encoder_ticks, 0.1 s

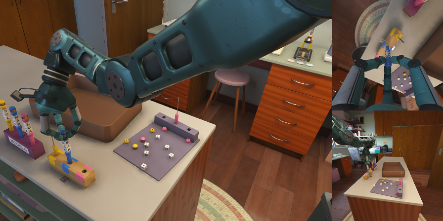R joints 29 44 51 39 -106 79, 552 -187 165, -1 0 -100, -18 -98 1, 13, tips 0 -14 152, 14 8 152, -12 7 152. Torso joints 792. Base. Camera 158 244 614, 20 -80 -56, -96 -28 6
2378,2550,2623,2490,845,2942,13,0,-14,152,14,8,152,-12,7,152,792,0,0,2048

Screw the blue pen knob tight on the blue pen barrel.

2384,2460,2797,2500,969,3217,0,0,-6,148,3,1,146,0,0,146,792,0,0,2048
